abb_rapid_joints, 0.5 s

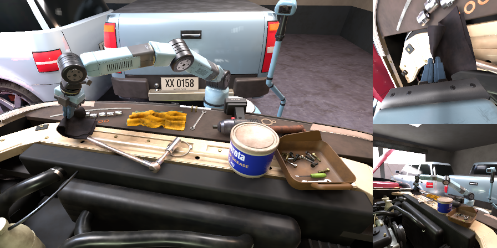R joints -25 54 -41 43 15 73 -44, 1064 101 101, 30 -30 -91, -65 63 -42, 6. Camera 1042 972 562, -44 -68 -59, -84 55 -1
MoveAbsJ [-25.4,54.3,-41.5,43.2,14.8,72.7,-44.5], vmax, fine, tool0;
g_MoveTo 6.0;

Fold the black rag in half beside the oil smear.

MoveAbsJ [-22.7,58.1,-41.6,40.9,14.2,67.8,-44.5], vmax, fine, tool0;
g_MoveTo 7.3;
